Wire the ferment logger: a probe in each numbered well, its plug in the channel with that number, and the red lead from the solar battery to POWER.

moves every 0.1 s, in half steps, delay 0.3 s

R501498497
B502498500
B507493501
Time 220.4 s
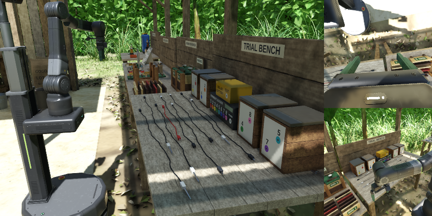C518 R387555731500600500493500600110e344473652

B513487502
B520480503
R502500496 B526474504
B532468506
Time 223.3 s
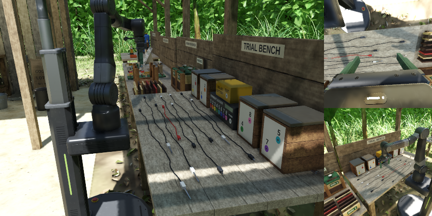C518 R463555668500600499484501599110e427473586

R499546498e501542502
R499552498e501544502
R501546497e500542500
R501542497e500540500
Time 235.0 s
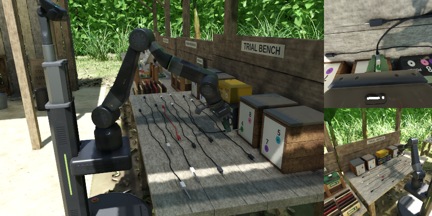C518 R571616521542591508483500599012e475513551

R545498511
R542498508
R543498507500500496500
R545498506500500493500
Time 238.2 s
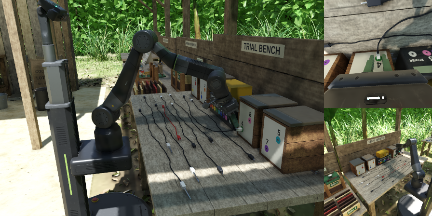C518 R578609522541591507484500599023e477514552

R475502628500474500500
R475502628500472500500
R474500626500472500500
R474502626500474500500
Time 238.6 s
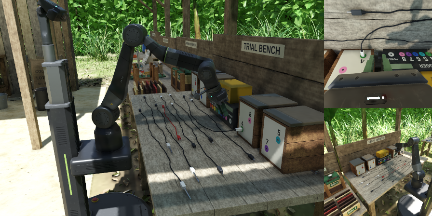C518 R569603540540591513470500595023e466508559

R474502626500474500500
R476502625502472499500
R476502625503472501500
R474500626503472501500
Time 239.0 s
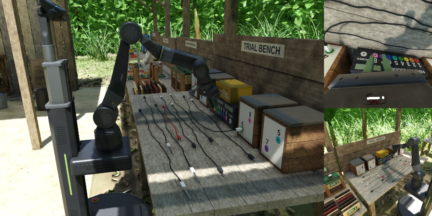C518 R564603568537591520452500588023e461506567

R474500626500474500500
R473502625500474500500
R475502624502472499500
R475502624502472499500
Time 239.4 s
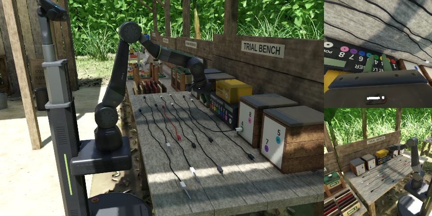C518 R558604596531591528434500576023e459505574

R473502625503474501500
R473502625503474501500
R475502624500472500500
R475502624500472500500
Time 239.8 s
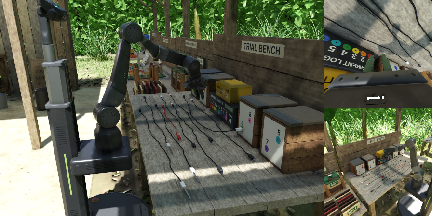C518 R553605623526591533421500561023e459506582

R474502622502474499500
R472500623502474499500
R472500623503472501500
R474502622503472501500
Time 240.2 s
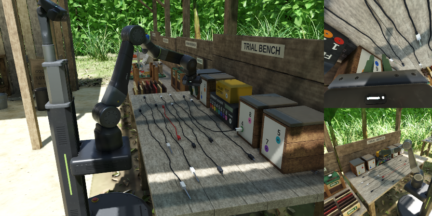C518 R547606650518591537410500543023e461510593

R475502621500474500500
R474500622500474500500
R473502617502474499500
R477504611502474499500
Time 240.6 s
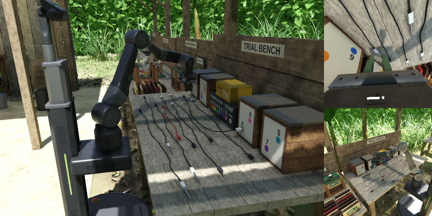C518 R541606678510591541403500524023e465516606

R485514590503480501500
R496530565503486501500
R502530536502492499500
R505524516
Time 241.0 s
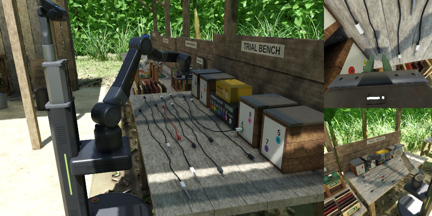C518 R536607704502591541400500505023e468526621

R504512502
hold
R500498496
hold
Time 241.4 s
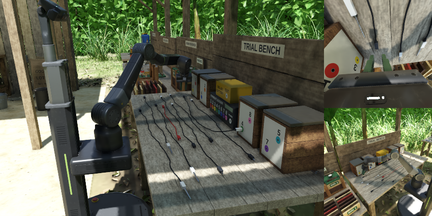C518 R536614714499591542400500498023e471534628

hold
hold
hold
R500496496
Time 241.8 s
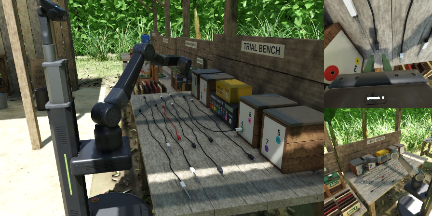C518 R536614714499591542400500498023e471534628

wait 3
R499504498
R498512497
R499524494500502500500
R499532494500504500500
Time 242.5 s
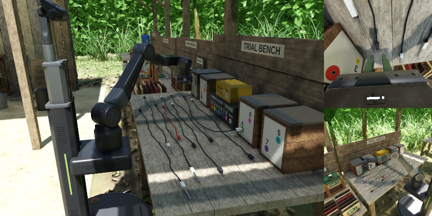C518 R537614713499591542400500498023e471534628

R500536496500504500500
R498534497
R499524498
R499514498
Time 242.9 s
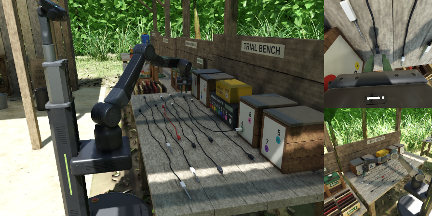C518 R537619713500591542400500499023e472535628

hold
hold
R497498499500500500477
hold
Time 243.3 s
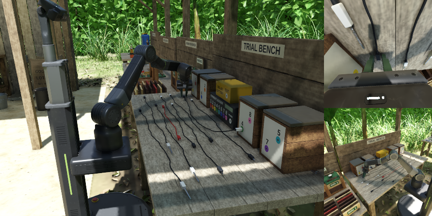C518 R537625713500591542400500500023e473537630

hold
hold
hold
hold
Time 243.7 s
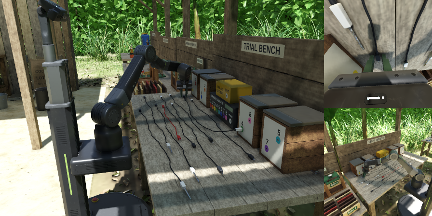C518 R536626713500591542400500500023e473537630

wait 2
R497488495
R492476491
R488454484
R486436476500504500500
R490428450500512500500
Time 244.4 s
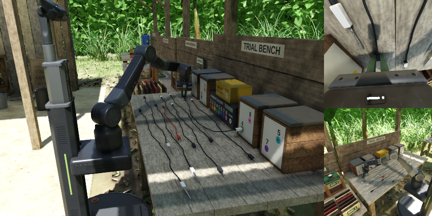C518 R536625713500591542400500500012e472537629

R497430423500522500500
R508444398500532500500
R518464383500540500500
R522480374500546500500
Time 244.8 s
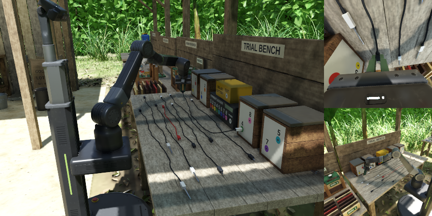C518 R534613707502591542400500504012e468528623

R522486371498548501500
R520490372498546501500
R522494371498546501500
R521496370499546498500
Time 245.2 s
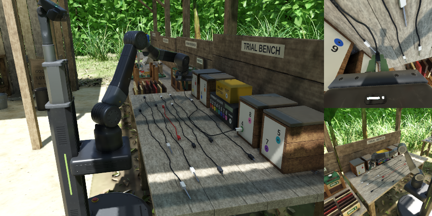C518 R538605682514590540405500533012e461515607

R521498370499546498500
R521502370498548501500
R521506370498548501500
R521510370497546499500
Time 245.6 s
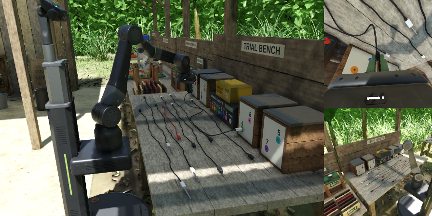C518 R543604655526591533423499563012e456508594

R519516371499546498500
R522524374500544500500
R523530385498542501500
R533534409497534499500
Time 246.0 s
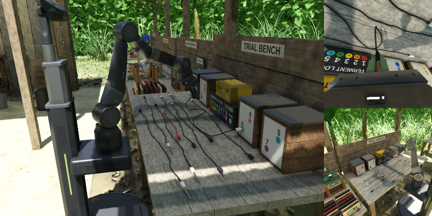C518 R548605626536591521449500586012e453505584

R542532436499524498500
R545528467500514500500
R544522493
R540516505
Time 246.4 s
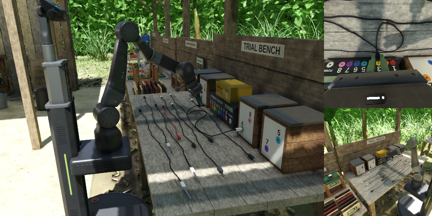C518 R553611602541591510477500597012e456505580

R534512506499500498500
R525506504
R520500502
R514498501
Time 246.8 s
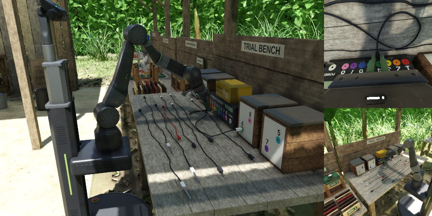C518 R563616599541591507484500599012e465509582

R513498502
hold
hold
hold
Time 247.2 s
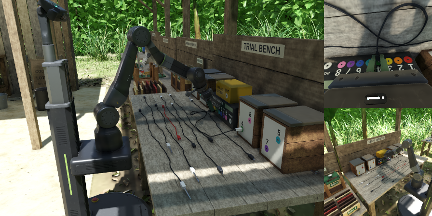C518 R568617600541591507483500599012e469511583

R512498500501500497500
R520500502
R524500502500500496500
R523500503
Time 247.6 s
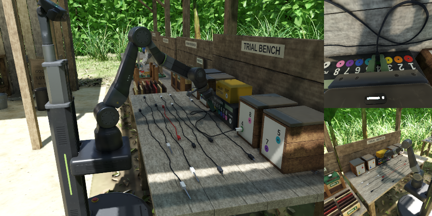C518 R569617600541591507483500599012e470511583

R522500501
R520500502
R509498499501500497500
R499498498
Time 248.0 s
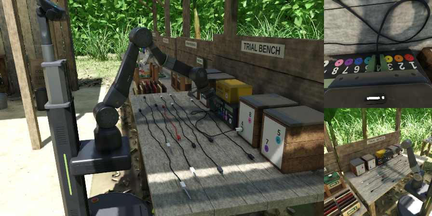C518 R570617600541591507483500599012e472512584

R496498498499500498500
R496498498
hold
hold
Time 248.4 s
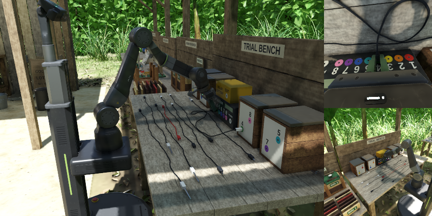C518 R570617600541591507483500599012e471512583

R498498497500500500511
hold
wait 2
R497498499
hold
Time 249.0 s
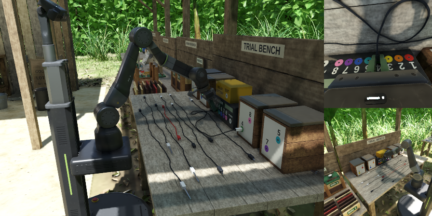C518 R570617600541591507483500599012e471512583

R495494499
R489488497
R479474496
R467456496
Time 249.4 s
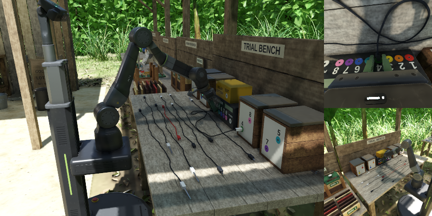C518 R570617600541591507483500599023e471512583

R455446510500492500500
R440446535500478500500
R436462565500464500518
R438484592500450500500
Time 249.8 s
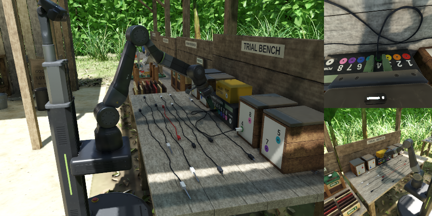C518 R566612599541591507483500599023e465509581

R445500608500442500500
R453504613500440500500
R460504614501440502500
R464506613501440502500
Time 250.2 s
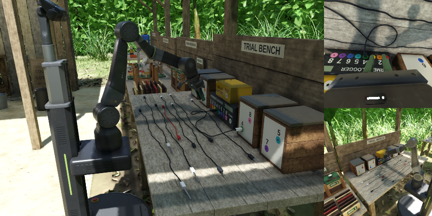C518 R553604612538591517459500591028e454504581

R472504616503440501500
R478504617503438501500
R485504617502438499500
R493504615502440499500
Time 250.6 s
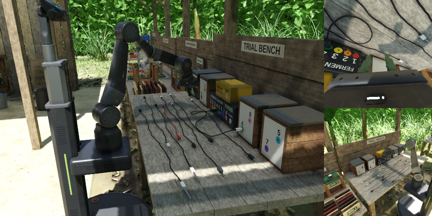C518 R545605634529591530427500568041e454506586

R499506614501442502500
R506508610501444502500
R510516593502452499500
R513528566502464499500
